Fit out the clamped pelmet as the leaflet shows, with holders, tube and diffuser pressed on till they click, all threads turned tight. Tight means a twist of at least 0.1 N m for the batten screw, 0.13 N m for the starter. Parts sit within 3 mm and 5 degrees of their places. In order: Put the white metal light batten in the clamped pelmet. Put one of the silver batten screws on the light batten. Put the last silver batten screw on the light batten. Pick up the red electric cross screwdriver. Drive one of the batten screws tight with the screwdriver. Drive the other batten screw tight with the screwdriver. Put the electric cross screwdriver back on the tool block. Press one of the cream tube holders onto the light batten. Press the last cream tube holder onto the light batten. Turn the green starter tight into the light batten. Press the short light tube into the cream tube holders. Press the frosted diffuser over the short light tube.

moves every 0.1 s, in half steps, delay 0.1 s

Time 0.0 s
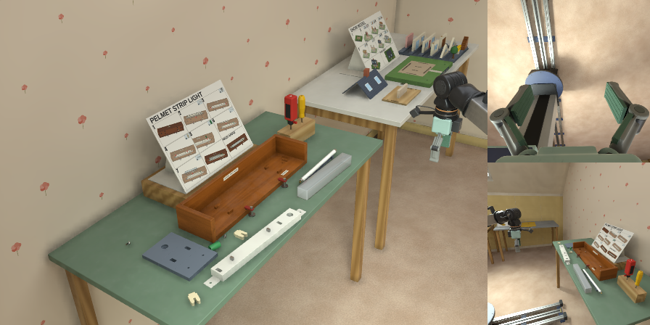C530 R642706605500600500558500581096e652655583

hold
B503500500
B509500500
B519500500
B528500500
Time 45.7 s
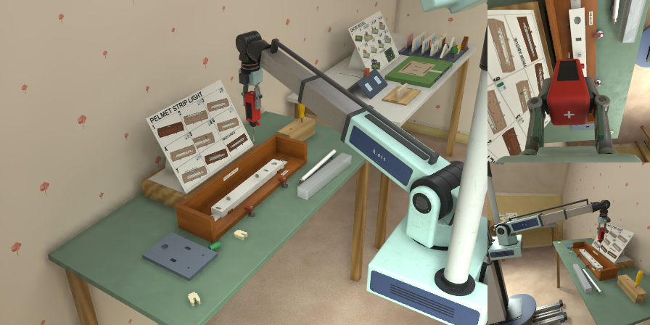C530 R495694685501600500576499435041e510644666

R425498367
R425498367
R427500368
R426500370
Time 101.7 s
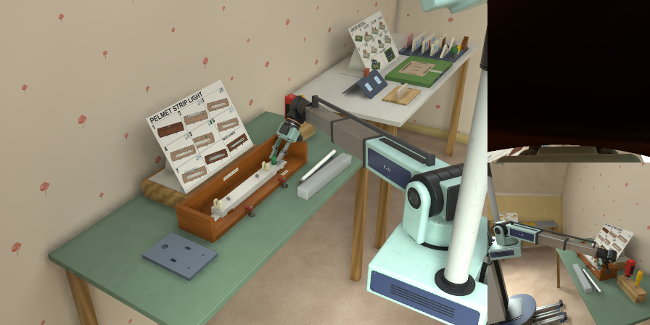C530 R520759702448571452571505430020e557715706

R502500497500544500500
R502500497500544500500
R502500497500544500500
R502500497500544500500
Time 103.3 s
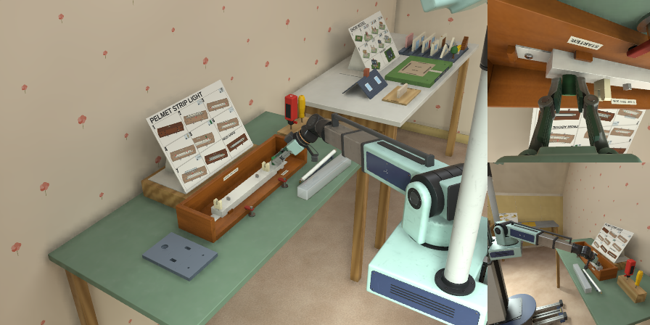C530 R520759699434571525469505405020e567714662

R497500496500542500500
R497500496500542500500
R497500496500540500500
R499500497500528500500
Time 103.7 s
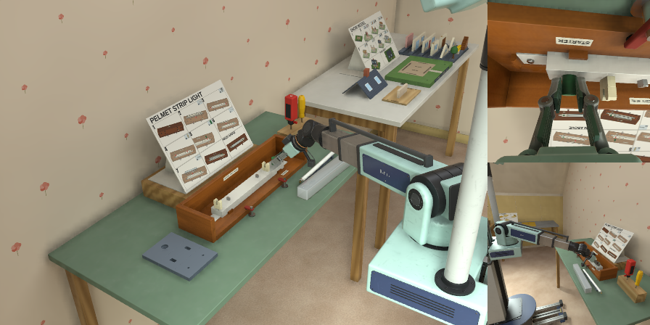C530 R520759698443571541446505416020e562714652

hold
R500500500500506500500
hold
R500500500502504501500
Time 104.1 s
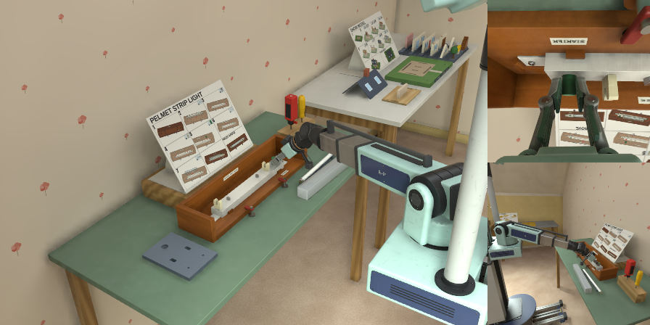C530 R520759698445571544441505419020e561714651

hold
hold
R500500500500502500510
hold
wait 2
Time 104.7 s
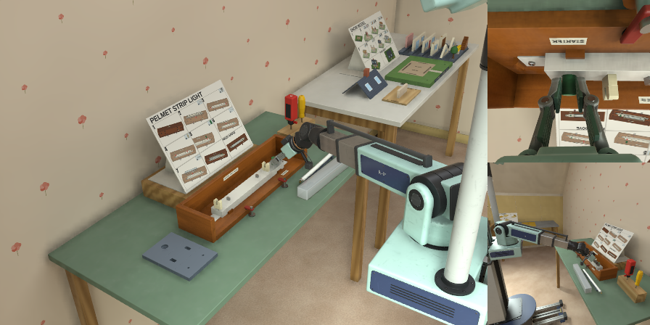C530 R520759698445571544441504420030e561714651

hold
hold
R517474498503492490508
R538448498505480478500
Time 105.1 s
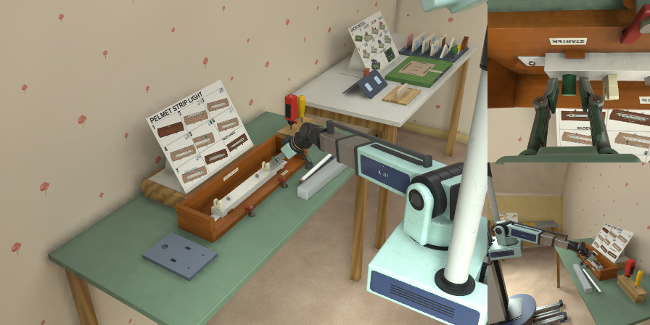C530 R520759698446571545440505420033e562713651

R564440504510462462500
R581452511510448449500
R584470517510436441500
R583478516508430440500
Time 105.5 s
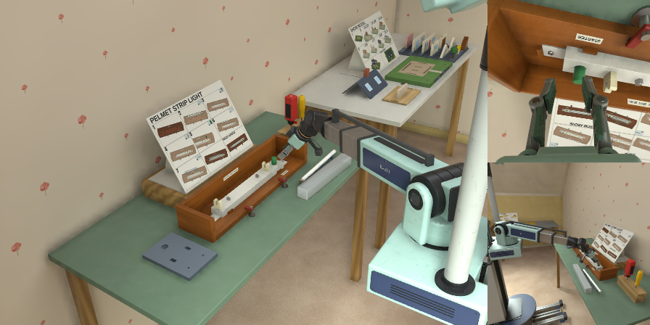C530 R531749699455581537465522409038e567699656

R580484517504426443500
R578486516501424445500
R579490519497422448500
R580496517493420450500
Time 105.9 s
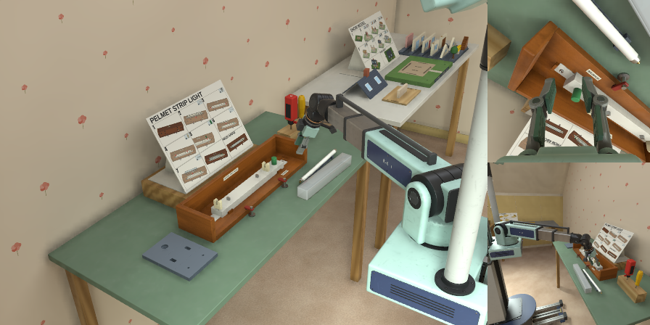C530 R546746702472593522518528406038e570692667

R582510518489418455500
R578524516484420459500
R555548512484430466500
R528560507485444473500
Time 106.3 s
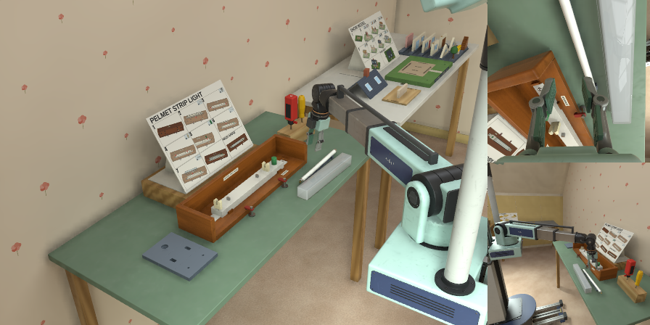C530 R560748705491599506567511426038e572692678

R511548501490466485500
R503524499495484493500
R500506500
hold
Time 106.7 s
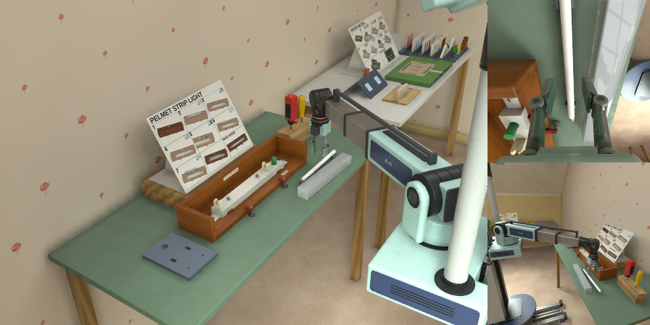C530 R562756705500600500581500441038e570697681

hold
hold
hold
R500532500
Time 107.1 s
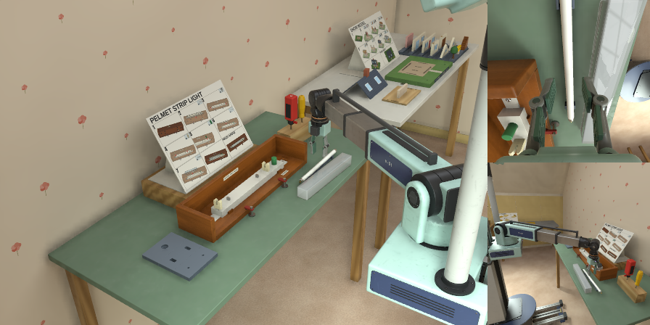C530 R562756705500600500581500441038e570697681

R500562500
R498576499
R498566499
R499540497
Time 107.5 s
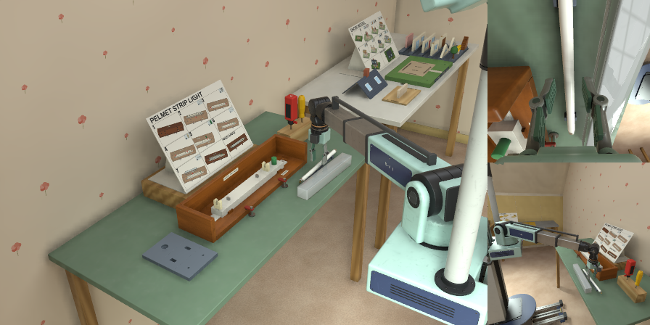C530 R562767705500600500581500441038e570707681

R500518500
hold
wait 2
R500500500500500500462
hold
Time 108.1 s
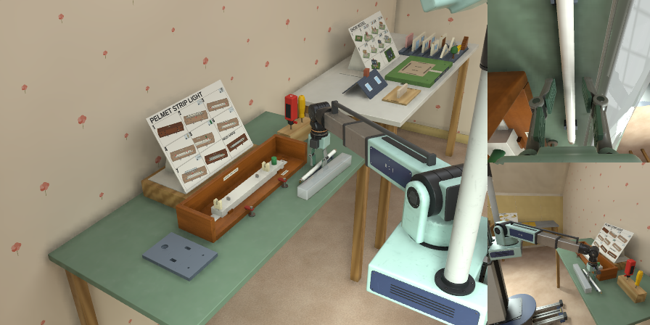C530 R562769705500600500581500441038e570709681

hold
hold
hold
hold
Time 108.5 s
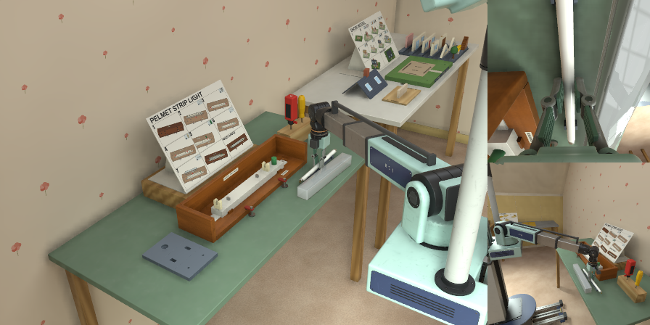C530 R562769705500600500581500441014e570709681

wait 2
R500464500
R497424496
R483388489
R462378477
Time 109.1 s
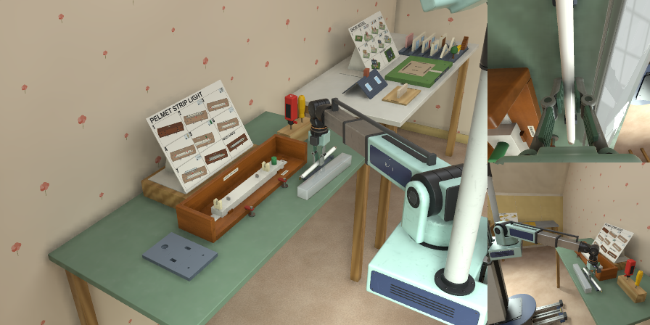C530 R562761705500600500581500441014e569700681

R430398457
R401428438
R379462426
R370484421
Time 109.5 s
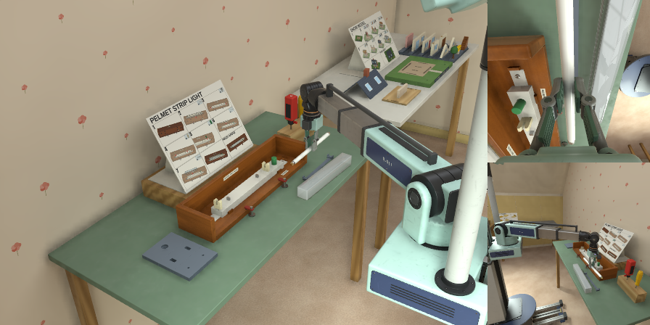C530 R548744696500600500581500441014e555687672

R368494420
R369498418
R369498418
R369500418
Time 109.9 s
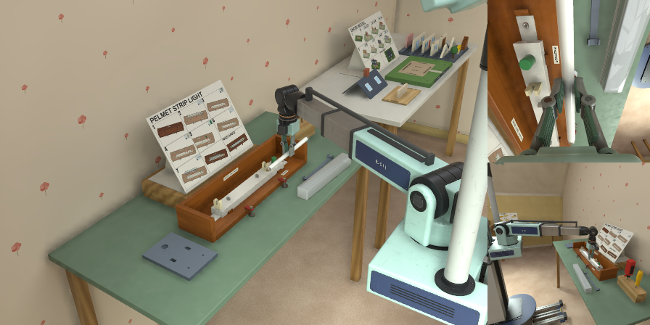C530 R525743682500600500581500441014e535686659

R369500418
R371502419
R377508425
R389516432
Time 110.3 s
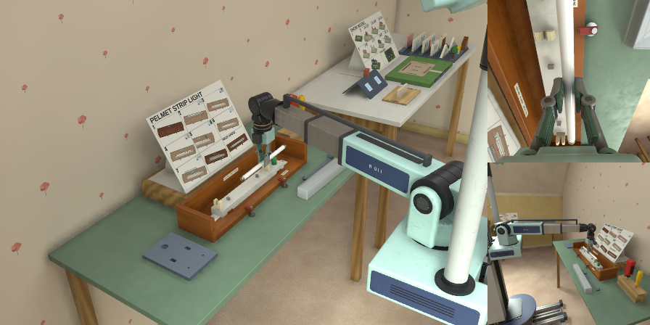C530 R501743667500600501581500441014e515687646

R418534450
R449546469
R477538487
R491520495
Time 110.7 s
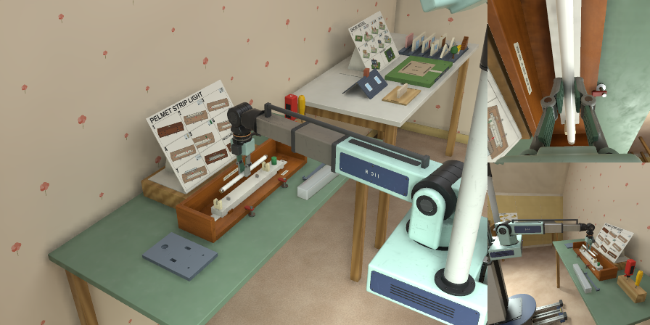C530 R487749659500600500581500441014e505692641

hold
hold
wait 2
R501504498
R501508498
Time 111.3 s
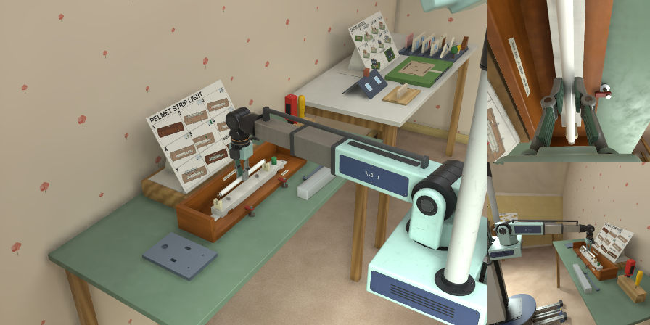C530 R487751658500600500581500441014e505693641

R501512498
R500512500
R500512500
R500512500
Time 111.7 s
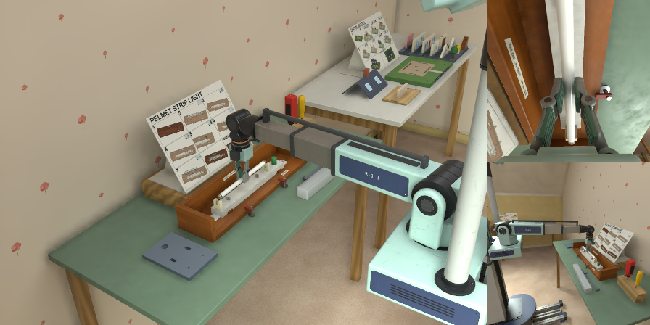C530 R487753658500600500581500441014e505695640

R500514500
R500514500
R500514500
R500512500
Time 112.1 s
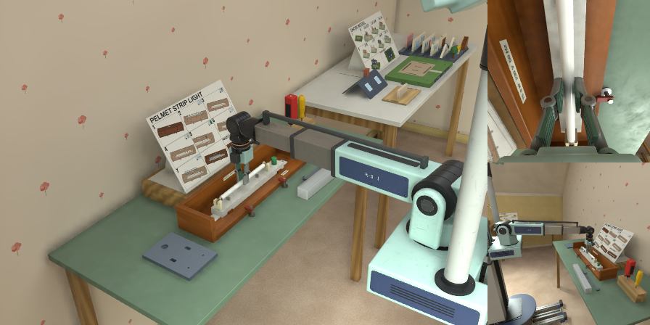C530 R487755658500600500581500441014e505697640

R500512500
R500514500
R500514500
R500512500
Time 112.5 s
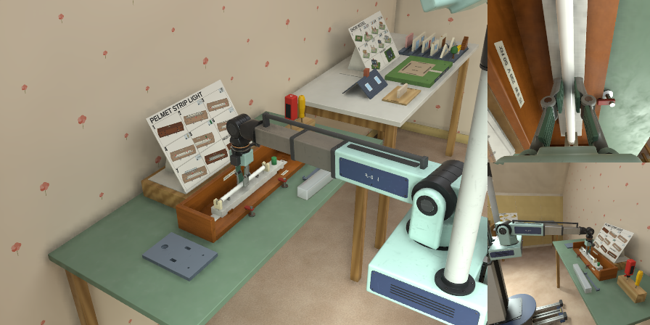C530 R487758658500600500581500441014e505699640

R500500500
hold
hold
hold
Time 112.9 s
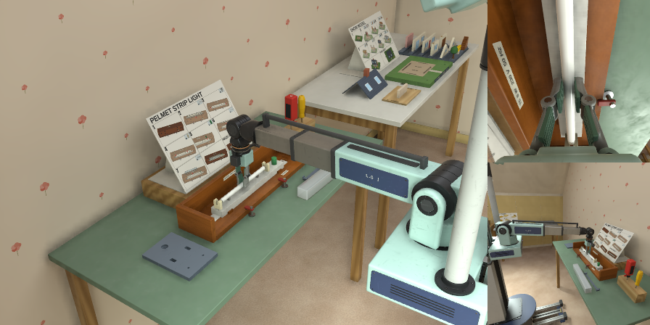C530 R487758658500600500581500441014e505699640

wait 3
R500504500
R500510500
R500514500
R500520500
R500524500500500500500
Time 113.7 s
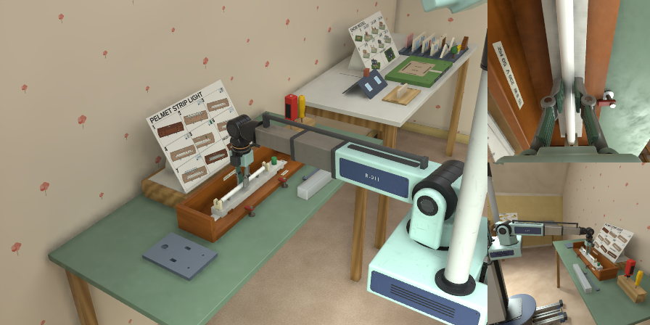C530 R487758658500600500581501441014e505699640

R500530500
R500534500
R499502502
hold
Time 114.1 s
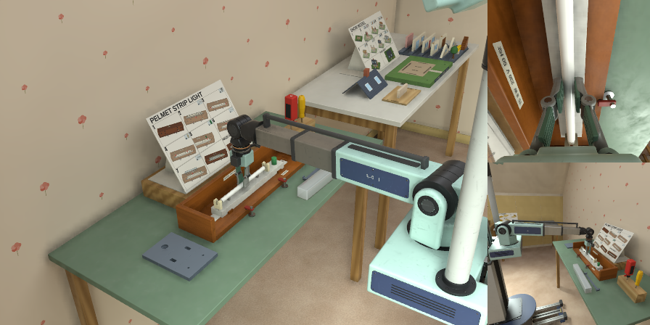C530 R487758658499600501581501441014e505699640

hold
hold
hold
hold
R502502501
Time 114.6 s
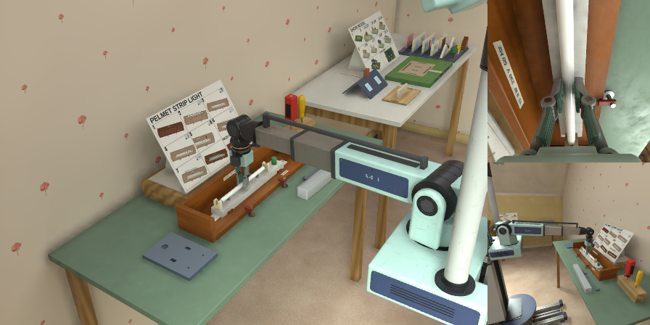C530 R487758658499600501581501441014e505699640

R502500501
hold
hold
hold
R502500501500500500516
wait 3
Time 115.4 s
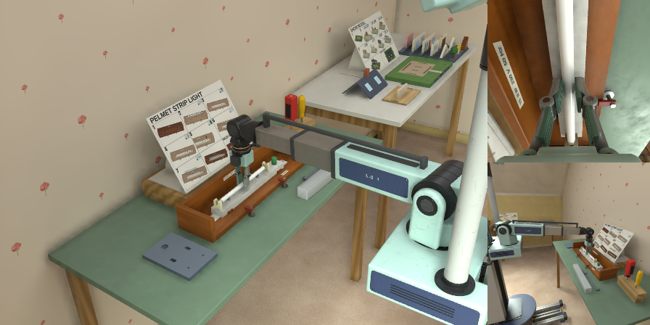C530 R487758658499600501581501441031e505699640

hold
hold
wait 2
R513474505500500500538
R531452510
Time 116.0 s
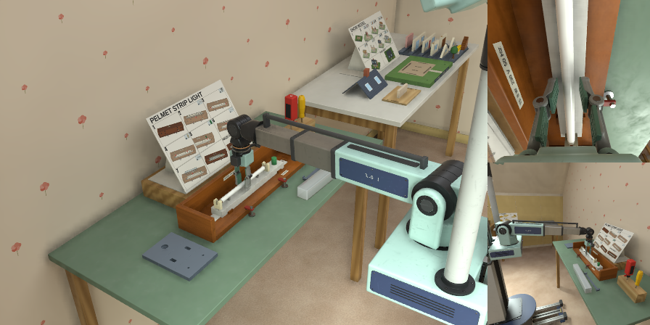C530 R487757658499600501581501441030e505698640

R570450523500502500500
R602468534
R627488543498504499500
R635500545
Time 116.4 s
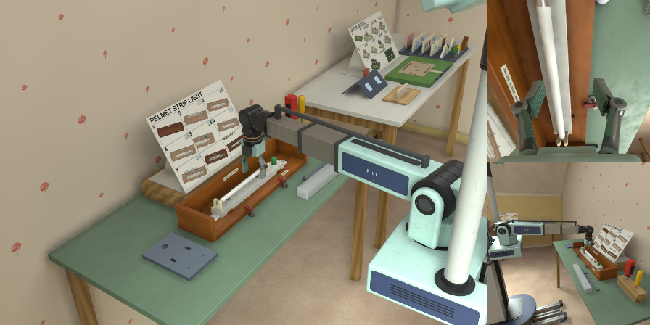C530 R503750664499600500580501440068e520692645

R635504545500504500500
R637506546501504498500
R638506544501504498500
R638506544501504498500
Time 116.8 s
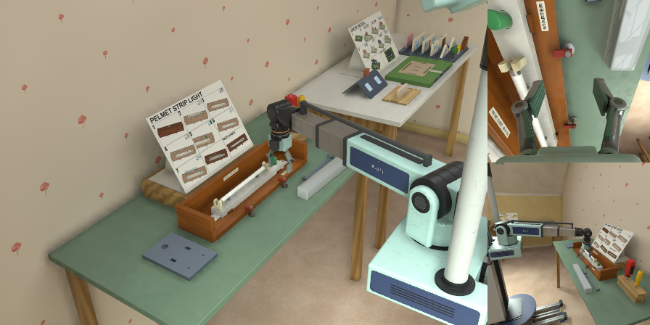C530 R528751672499600500579501438068e542693651

R635506545500504500500
R633506544501504498500
R625506542
R616508539501502498500
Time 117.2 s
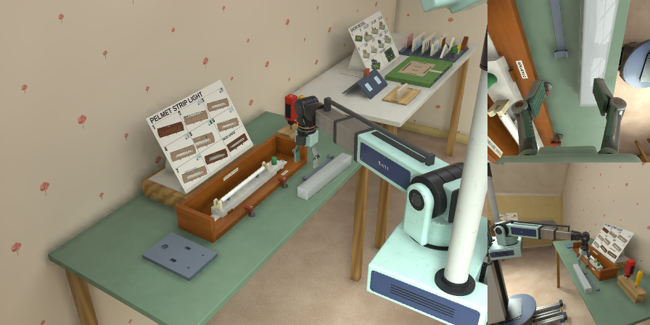C530 R552752680499600500577501436068e563694657

R593516531
R568522522498502499500
R539518512
hold
